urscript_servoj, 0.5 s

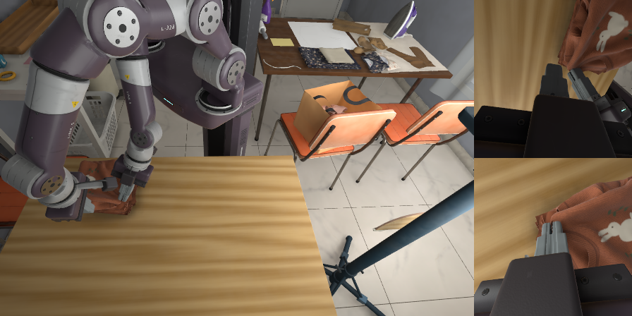R joints -58 33 62 59 -71 29 83, 382 136 867, 51 -4 -86, 54 -76 36, 2. L joints 5 30 39 74 18 45 -57, 474 174 958, -8 -23 -97, -62 -75 23, 0. Torso joints 782. Base. Camera 433 601 1528, -48 -41 -78, -72 69 8
servoj([-1.0139, 0.5820, 1.0859, 1.0215, -1.2321, 0.5033, 1.4440]) # right
rq_move(249) # right
servoj([0.0787, 0.5189, 0.6731, 1.2934, 0.3142, 0.7802, -0.9961]) # left
rq_move(255) # left
set_torso([0.782])
set_base([0.000, 0.000, 0.0000])

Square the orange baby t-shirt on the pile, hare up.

servoj([-1.0214, 0.5946, 1.0777, 1.0157, -1.2225, 0.5069, 1.4409]) # right
rq_move(206) # right
rq_move(254) # left
set_base([0.000, 0.000, -0.0001])
